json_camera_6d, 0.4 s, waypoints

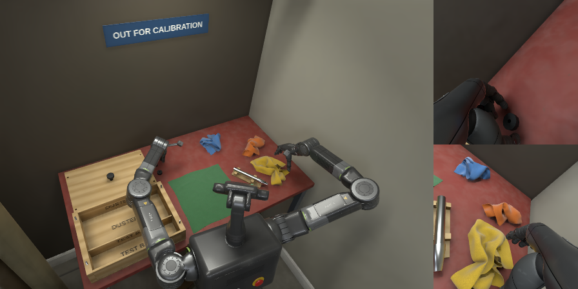R 339 84 1435, -9 72 69, -39 -66 64, 96, tips 15 -12 123, 21 106 124, 4 106 125, -13 107 122, -28 104 102. L -301 68 1551, -8 71 70, 26 69 -68, 28, tips 15 -17 124, 15 -76 125, 6 -44 74, -10 -40 66, -22 -39 59. Base. Camera 2026, 9 -71 -69
{"right": {"position": [0.339, 0.084, 1.435], "rotation": [-0.915, 0.217, -0.341, -0.395, -0.662, 0.637], "gripper": 0.096, "thumb": [0.015, -0.012, 0.123], "index": [0.021, 0.106, 0.124], "middle": [0.004, 0.106, 0.125], "ring": [-0.013, 0.107, 0.122], "little": [-0.028, 0.104, 0.102]}, "left": {"position": [-0.301, 0.068, 1.551], "rotation": [0.963, -0.125, 0.240, 0.258, 0.691, -0.676], "gripper": 0.028, "thumb": [0.015, -0.017, 0.124], "index": [0.015, -0.076, 0.125], "middle": [0.006, -0.044, 0.074], "ring": [-0.010, -0.040, 0.066], "little": [-0.022, -0.039, 0.059]}, "base": [0.000, 0.000, 0.000]}

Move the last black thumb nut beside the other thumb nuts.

{"right": {"position": [0.339, 0.084, 1.435], "rotation": [-0.915, 0.218, -0.340, -0.394, -0.664, 0.636], "gripper": 0.096, "thumb": [0.015, -0.012, 0.123], "index": [0.021, 0.106, 0.124], "middle": [0.004, 0.106, 0.125], "ring": [-0.013, 0.107, 0.122], "little": [-0.028, 0.104, 0.102]}, "left": {"position": [-0.249, 0.070, 1.509], "rotation": [0.970, -0.102, 0.220, 0.228, 0.695, -0.682], "gripper": 0.027, "thumb": [0.015, -0.017, 0.124], "index": [0.015, -0.076, 0.125], "middle": [0.006, -0.044, 0.074], "ring": [-0.010, -0.040, 0.065], "little": [-0.021, -0.039, 0.060]}, "base": [0.000, 0.000, 0.000]}
